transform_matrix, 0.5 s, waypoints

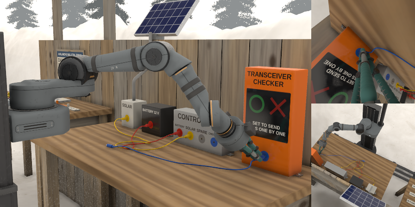R 683 -407 58, 80 -3 -60, -60 1 -80, 9. Base. Camera -384 -1150 452, 63 76 -16, 77 -64 0
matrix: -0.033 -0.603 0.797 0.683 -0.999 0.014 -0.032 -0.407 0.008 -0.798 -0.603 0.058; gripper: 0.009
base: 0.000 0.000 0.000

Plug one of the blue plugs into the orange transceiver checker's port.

matrix: -0.034 -0.603 0.797 0.693 -0.999 0.014 -0.032 -0.403 0.008 -0.798 -0.603 0.063; gripper: 0.000
